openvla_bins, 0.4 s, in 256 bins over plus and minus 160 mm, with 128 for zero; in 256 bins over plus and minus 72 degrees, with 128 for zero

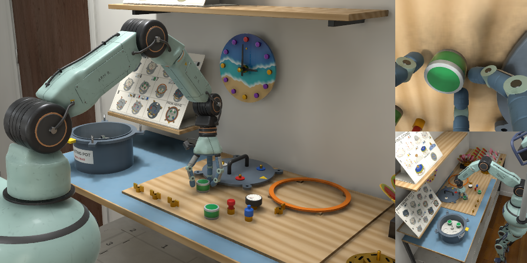R 35 164 1586, 1 100 8, 93 -4 37, 44, tips 0 -54 147, 15 9 147, -15 9 146. Base. Camera 658, 0 -96 -29

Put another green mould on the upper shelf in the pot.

128 129 128 128 128 128 66 128 133 128 126 127 128 130 127 128 128 128 128
